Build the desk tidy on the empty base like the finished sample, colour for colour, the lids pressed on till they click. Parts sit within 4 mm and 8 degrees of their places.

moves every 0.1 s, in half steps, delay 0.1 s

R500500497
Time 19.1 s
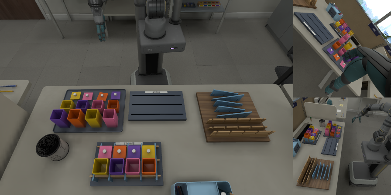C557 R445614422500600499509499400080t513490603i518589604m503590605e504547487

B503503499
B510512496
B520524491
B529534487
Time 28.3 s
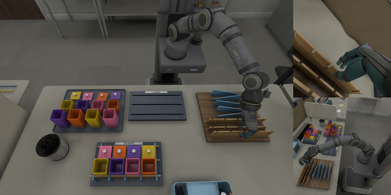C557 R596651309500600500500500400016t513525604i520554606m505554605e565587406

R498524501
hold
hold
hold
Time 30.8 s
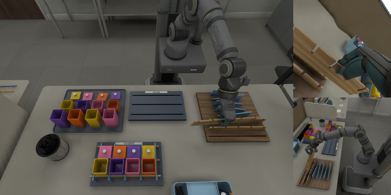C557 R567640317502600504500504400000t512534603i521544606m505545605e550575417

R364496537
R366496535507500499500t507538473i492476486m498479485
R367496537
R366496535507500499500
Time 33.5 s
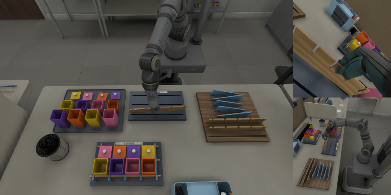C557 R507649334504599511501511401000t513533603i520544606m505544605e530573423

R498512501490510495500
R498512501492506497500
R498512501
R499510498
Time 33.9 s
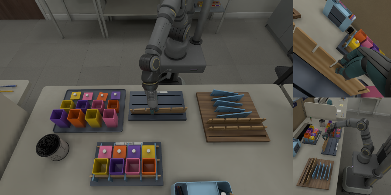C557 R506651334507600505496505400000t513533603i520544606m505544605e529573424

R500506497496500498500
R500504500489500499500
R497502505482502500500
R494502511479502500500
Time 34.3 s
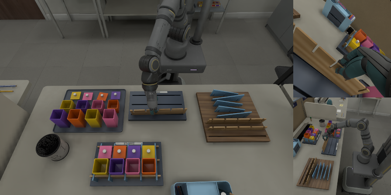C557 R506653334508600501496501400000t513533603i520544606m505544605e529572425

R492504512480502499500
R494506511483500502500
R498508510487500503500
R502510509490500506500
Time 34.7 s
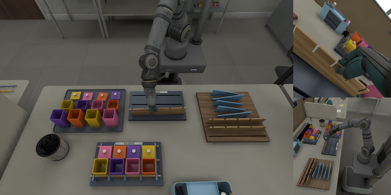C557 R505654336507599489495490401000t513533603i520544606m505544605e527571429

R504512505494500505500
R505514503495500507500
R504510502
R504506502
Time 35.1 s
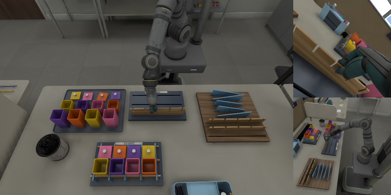C557 R506656336504599486495486401000t513533603i520544606m505544605e526571430

hold
hold
Rt507537476i493476486
Rt503519491i496487494m499489494
Rt500499500i501500500m500499500
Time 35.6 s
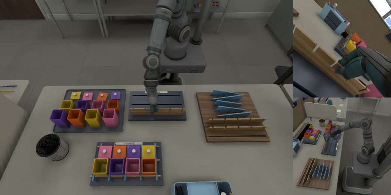C557 R506656337502599485496485401000t513533603i520544606m505545605e526571431

Ri501501500m500501500
Rt501499500i501502500m501502500
Rt501499500i500502500m500502500
Rt501498500i500503500m500503500
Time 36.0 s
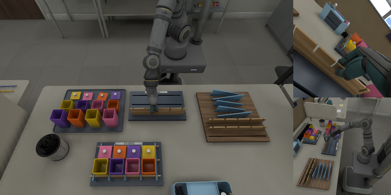C557 R506656337503599485496485401004t513530604i521546606m505547606e526571431

Rt500493500i500509499m500507499
Rt500494500i499507499
Rt500497501
hold
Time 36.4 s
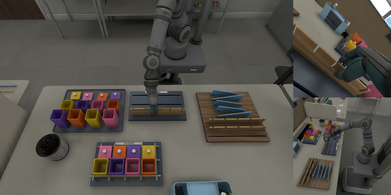C557 R506656337503599485496485401016t513525604i520553605m505553605e526571431

R499482498
R499458498
R513436497501500502500
R533430495503500500500
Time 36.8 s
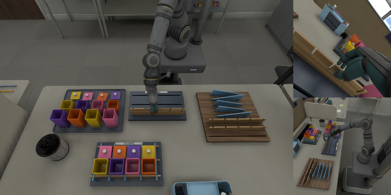C557 R506652337503599485496485401016t513525605i520554605m505554605e527570431

R566442490504500502500
R596460488506498500500
R617480485506498500500
R627492484506498500500
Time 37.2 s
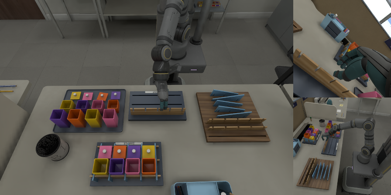C557 R521643335502599488497488401016t513525605i520554605m505554605e537567435

R630500481506498500500
R631502483506498500500
R630502481506498500500
R631502483506498500500
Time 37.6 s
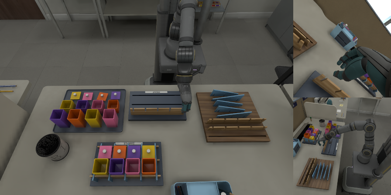C557 R544643332502600492498492400016t513525605i520554605m505554605e543567433

R630502481506498500500
R630502481506500500500
R630502481506500500500
R630502484506498500500
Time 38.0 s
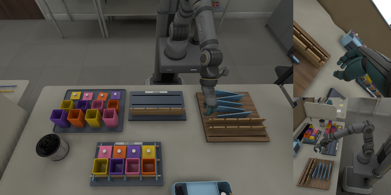C557 R564643329501600495499495400016t513525605i520554605m505554605e547568430

R630502484506498500500
R627504484506498500500
R610508486
R583514488503498500500
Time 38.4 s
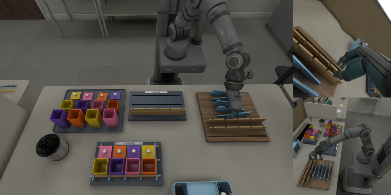C557 R589644326500600499500499400016t513525605i520554605m505554605e557573421

R552516492
R526518496
R511512498
hold
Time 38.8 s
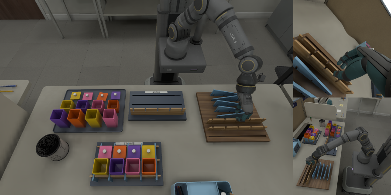C557 R596647325500600500501500400016t513525605i520554605m505554605e560576418

R500502500
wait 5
R497498500
hold
hold
hold
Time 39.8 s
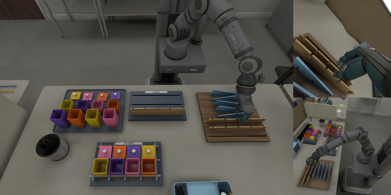C557 R596647325500600499501499400016t513525605i520554605m505554605e560576418

R497516500
R497534500
R497550500
R499554498
R499548498
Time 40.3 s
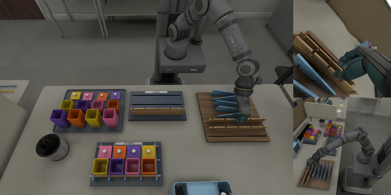C557 R596653325500600499501499400016t513525605i520554605m505554605e561577416

R500538500
R498522501501500502500
hold
hold
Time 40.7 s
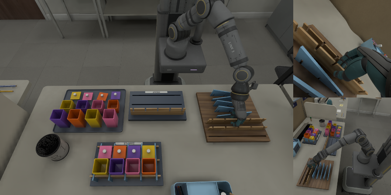C557 R596659325500600500501500400016t513525605i520554605m505554605e563579415

R499500498
hold
Rt500504500i500498501m501499501
Rt500506500i500496501m501496501
Rt500506500i500495500m500496500
Rt500506500i500493500m500494500
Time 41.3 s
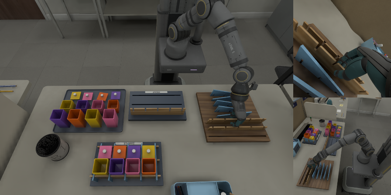C557 R596660325500600500501500400010t513529605i520552606m506552606e563579415

Rt500506500i500493500m500494500
Rt500506500i500493500m500495500
Rt500502499i500497499m500498500
Rt502520491i498489495m499492495
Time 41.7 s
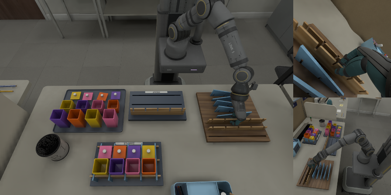C557 R596659325500600500501500400002t513532606i520546607m506547606e563579415

Rt505535479i495482491m498485490
Rt508545467i494478487m498481487
R498494501i493478486
R498472501t507543468i492476486m497481488
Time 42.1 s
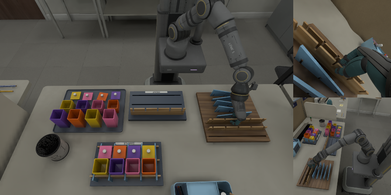C557 R596660325500600500501500400000t513534605i521545606m506545604e563579415

R500442500
R499408498
R497388500
R491384502502500499500
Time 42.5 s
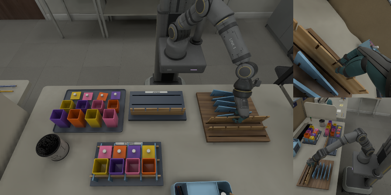C557 R596649325500600500501500400000t513534604i521545606m506545605e560576418

R480398504
R452428513
R424458519504500499500
R398486526
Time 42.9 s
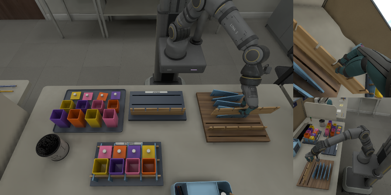C557 R593634326500600500501500400000t513534604i521545606m506545605e557573421

R382506529506500498500
R376518532
R375522533506500498500
R375524533
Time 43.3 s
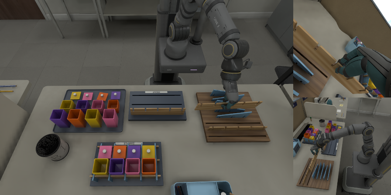C557 R574633331501600503501503400000t513534604i521545606m506545605e550569429

R375524533504500499500
R375524533504498499500
R375522533507498499500
R373522532
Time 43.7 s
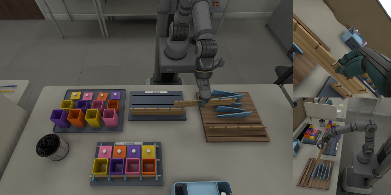C557 R550638338503600506501506400000t513534604i521545606m506545605e544566436

R375524530507500499500
R376524532
R376524532504500499500
R377528533504500499500
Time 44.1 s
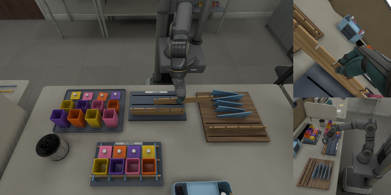C557 R528642343503600509501509400000t513534604i521545606m506545605e541566436

R380532531504500499500
R406534524504498499500
R435536517
R467532508503500500500
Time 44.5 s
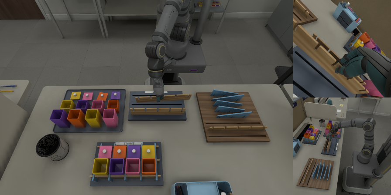C557 R509648349504599511502511401000t513534604i521545606m506545605e536568433

R484526503i492475485
R497516500
hold
hold
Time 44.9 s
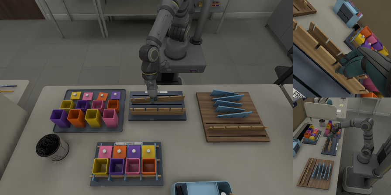C557 R506652349504599512502512401000t513534604i521545606m506545605e535568431

R500500500
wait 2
R500504500
R499508498503502500500
R500512497504504499500
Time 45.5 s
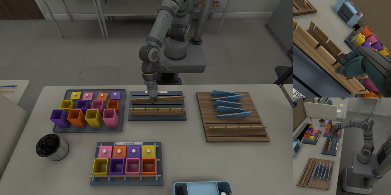C557 R506653350504599512502512401000t513534604i521545606m506545605e535568431

R500514497504506499500
R499514498
R499514498
R497510497497500500500
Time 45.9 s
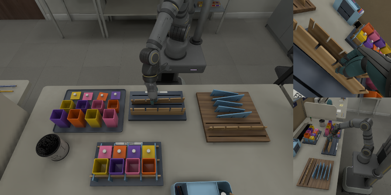C557 R506655349505599514499514401000t513534604i521545606m506545605e534569429

R499506496494500500500
R497504500489500499500
R497504505482500500500
R495504510479500500500
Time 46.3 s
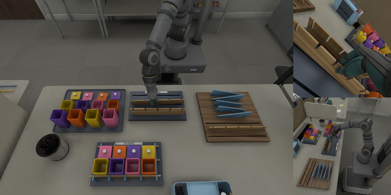C557 R506657349505600508499508400000t513534604i521545606m506545605e534569430

R494504511479502500500
R495506510483502502500
R498508507487502503500
R502512506491500505500
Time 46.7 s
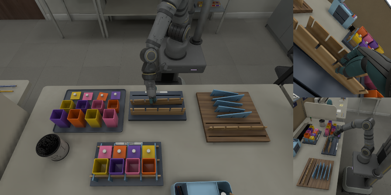C557 R505658350504600497498497400000t513534604i521545606m506545605e534568434

R503514503494500505500
R504512502495500507500
R501508502
R500504500
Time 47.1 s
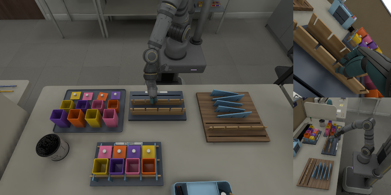C557 R506660351500600494498494400000t513534604i521545606m506545605e534568434

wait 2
Rt506535479i494480489m498485491
Rt502513495i498493497m499494497
Rt500499500i500501500m500501500
Rt500499500i500501500m500501500
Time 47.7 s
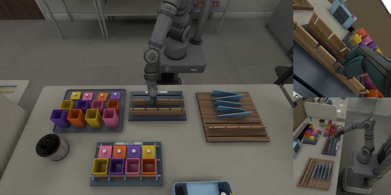C557 R506660351500600494498494400001t513533605i521546606m506546605e534568434

Rt500499500i500502500m500502500
Rt500499500i500502500m500502500
Rt500495499i500506499m500505499
Rt499492499i499507499m500507500
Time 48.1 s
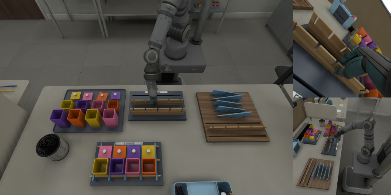C557 R506660351500600494498494400006t513531605i521549606m506549605e534568434

Rt499494499i499505499m500505500
Rt500497500m500502500
R500496500
R500474500
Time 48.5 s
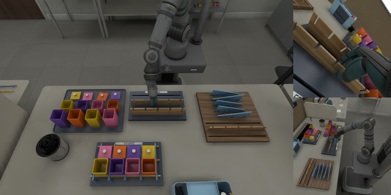C557 R506660351500600494498494400016t513525604i520554605m506554605e534568434

R502448499
R513430494501500502500
R529426488
R561440476503500500500
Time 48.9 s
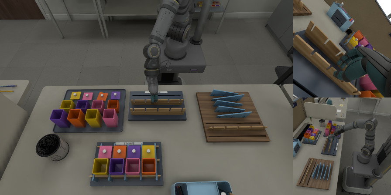C557 R507651350500600494498494400016t513525604i520554605m506554605e536567437

R587460466
R607482459
R616494456502498499500
R618502455
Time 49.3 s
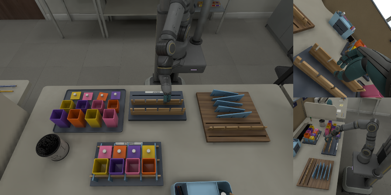C557 R525645344500600496499496400016t513525604i520554605m506554605e541566440

R619504454503498500500
R619504454
R620504455
R619504457502500499500
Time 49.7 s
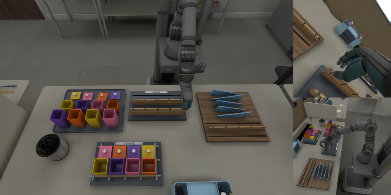C557 R546645336499600497500497400016t513525604i520554605m506554605e544567434

R618504455
R618504455502500499500
R618504455502500499500
R618504455
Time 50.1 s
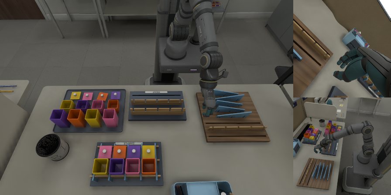C557 R567646328500600498500498400016t513525604i520554605m506554605e549570426

R618504455502500499500e539534444
R616506456
R610508459
R590512466500498500500
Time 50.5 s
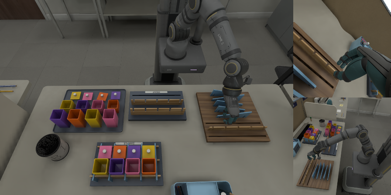C557 R585647321500600500500500400016t513525604i520554605m506554605e554574418

R564516476
R535518485
R517516493
hold
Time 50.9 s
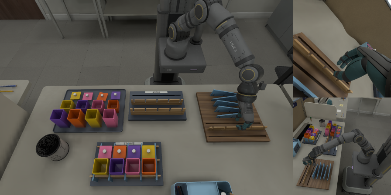C557 R596650317500600500501500400016t513525604i520554605m506554605e561581411

R500504500502500499500
hold
hold
hold
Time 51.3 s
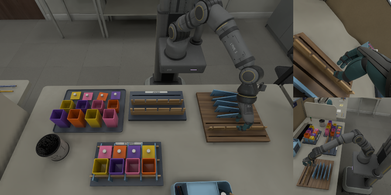C557 R596651317500600500501500400016t513525604i520554605m506554605e561581411

R499516498
R500534500
R500550500
R498554501
R497548500
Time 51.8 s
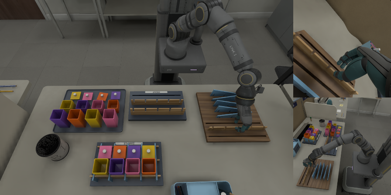C557 R596657317500600500501500400016t513525604i520554605m506554605e562583409

R497538500
R497524500
hold
hold
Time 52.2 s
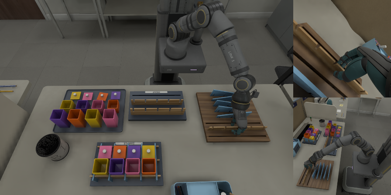C557 R596663317500600500501500400016t513525604i520554605m506554605e563585408

hold
R512482516500502500500
R522464534500504500500
R538442555498506501500
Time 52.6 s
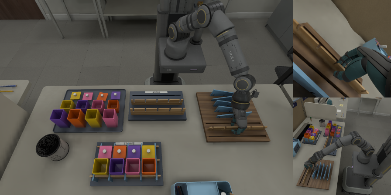C557 R598661319500600500500500400016t513525604i520554605m506554605e564583410

R544434565498506501500
R540440561500506500500i500499500m499498500
R531456547
R519476531
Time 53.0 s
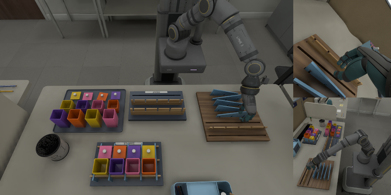C557 R605651329500600500497500400016t513525604i520554605m505554605e565577419

R514490522500502500500
R508500515
R504504507
hold
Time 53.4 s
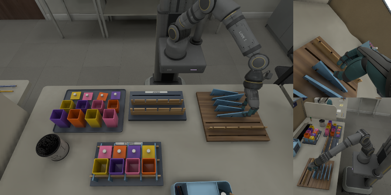C557 R607650332500600499496499400016t513525604i520554605m505554605e566576421

hold
R499502498
hold
hold
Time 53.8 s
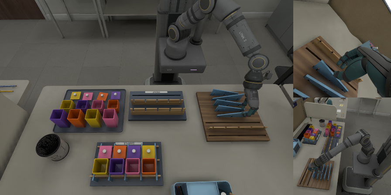C557 R607651332500600500496500400016t513525604i520554605m505554605e566576421

hold
hold
R483500478
R468502454500498500500
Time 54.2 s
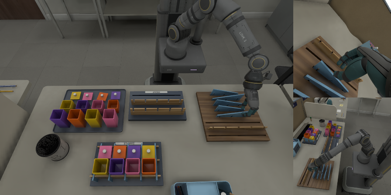C557 R607651332500600500496500400016t513525604i520554605m505554605e566576420

R451508429500494500500
R446518420500492500500
R453536432
R468550454500496500500
